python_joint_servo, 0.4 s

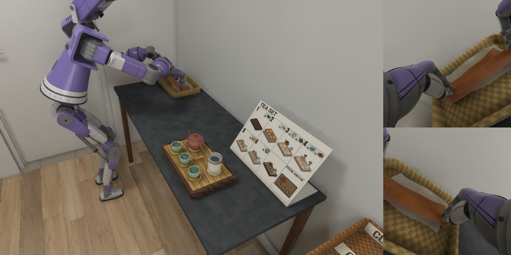R joints 86 19 -82 79 21 -64 73, 626 -22 834, 13 0 -99, 99 -1 13, 0, tips 15 44 125, 22 52 126, 3 49 125, -13 47 121. L joints 54 25 -29 90 14 -64 29, 619 180 835, 14 0 -99, -99 0 -14, 0, tips 16 -41 125, 22 -51 126, 3 -46 123, -12 -47 122. Torso joints 441. Base. Camera -65 -1518 1636, 38 72 -59, 89 -45 3
right.servo_j([1.497, 0.334, -1.424, 1.379, 0.364, -1.124, 1.267])
right.gripper.move(0.000)
right.move_thumb(0.015, 0.044, 0.125)
right.move_index(0.022, 0.052, 0.126)
right.move_middle(0.003, 0.049, 0.125)
right.move_ring(-0.013, 0.047, 0.121)
left.servo_j([0.951, 0.430, -0.514, 1.563, 0.244, -1.116, 0.511])
left.gripper.move(0.000)
left.move_thumb(0.016, -0.041, 0.125)
left.move_index(0.022, -0.051, 0.126)
left.move_middle(0.003, -0.046, 0.123)
left.move_ring(-0.012, -0.047, 0.122)
torso.move(0.441)
base.move(0.000, 0.000, 0.000)

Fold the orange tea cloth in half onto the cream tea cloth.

right.servo_j([1.545, 0.332, -1.431, 1.367, 0.384, -1.118, 1.258])
right.move_thumb(0.021, 0.086, 0.099)
right.move_index(0.018, 0.024, 0.112)
right.move_middle(0.005, 0.036, 0.118)
right.move_ring(-0.013, 0.046, 0.121)
left.servo_j([0.987, 0.427, -0.504, 1.559, 0.239, -1.107, 0.503])
left.move_thumb(0.022, -0.084, 0.099)
left.move_index(0.018, -0.024, 0.111)
left.move_middle(0.005, -0.039, 0.118)
